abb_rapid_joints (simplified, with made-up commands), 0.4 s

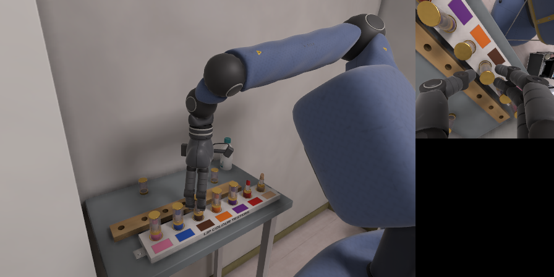R joints 139 20 -98 125 -65 44 55, 466 57 84, -4 3 -100, -85 53 5, 35, tips 0 -29 176, 15 29 178, -15 29 178. Torso joints 317. Base. Camera -24 258 469, 85 -39 -37, -41 -91 2
MoveAbsJ [139.1,20.3,-97.7,125.4,-65.0,44.1,54.6], v10, fine, tool0;
g_MoveTo 35.2;
Set_thumb [0.0,-28.9,175.9];
Set_index [15.2,28.8,177.8];
Set_middle [-15.2,28.8,178.2];
Set_torso [317.4];
Set_base [0.0,0.0,0.0];

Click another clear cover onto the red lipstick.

MoveAbsJ [139.7,20.3,-97.7,124.9,-65.1,44.9,54.2], v10, fine, tool0;
g_MoveTo 35.8;
Set_thumb [0.0,-27.2,176.1];
Set_index [15.2,28.4,177.8];
Set_middle [-15.2,27.8,177.7];
Set_base [-0.2,0.0,0.0];
